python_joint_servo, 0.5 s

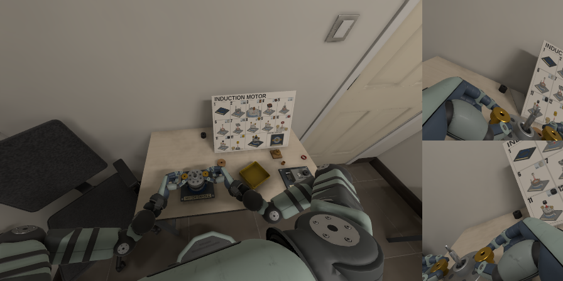R joints 50 57 56 135 -65 22 -68, 383 -77 100, 35 91 -22, 93 -35 0, 9, tips 13 25 104, 13 55 105, 5 38 52, -9 36 47. L joints 64 46 50 128 -60 26 -58, 400 14 99, 21 -95 -22, -98 -21 -1, 10, tips 14 -23 104, 14 -52 105, 5 -38 52, -8 -36 46. Torso joints 719. Base. Head -16 51. Camera 126 -22 647, 61 -18 -78, -28 -96 0
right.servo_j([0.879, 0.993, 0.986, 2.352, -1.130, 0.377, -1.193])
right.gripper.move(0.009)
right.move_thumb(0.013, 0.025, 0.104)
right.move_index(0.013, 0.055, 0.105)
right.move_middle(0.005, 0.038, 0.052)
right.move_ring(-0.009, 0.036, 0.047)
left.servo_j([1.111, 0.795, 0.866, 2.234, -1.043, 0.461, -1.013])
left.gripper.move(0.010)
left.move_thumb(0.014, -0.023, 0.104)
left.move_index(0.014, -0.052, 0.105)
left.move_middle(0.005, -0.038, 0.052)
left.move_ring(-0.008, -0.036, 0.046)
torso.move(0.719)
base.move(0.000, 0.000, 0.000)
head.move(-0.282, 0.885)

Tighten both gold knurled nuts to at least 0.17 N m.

right.servo_j([0.815, 0.940, 1.011, 2.362, -1.239, 0.413, -1.288])
right.gripper.move(0.000)
right.move_thumb(0.019, 0.059, 0.086)
right.move_index(0.020, 0.019, 0.085)
right.move_ring(-0.009, 0.037, 0.047)
left.servo_j([1.110, 0.797, 0.864, 2.232, -1.042, 0.461, -1.011])
left.gripper.move(0.000)
left.move_thumb(0.018, -0.058, 0.086)
left.move_index(0.020, -0.018, 0.084)
left.move_middle(0.005, -0.038, 0.053)
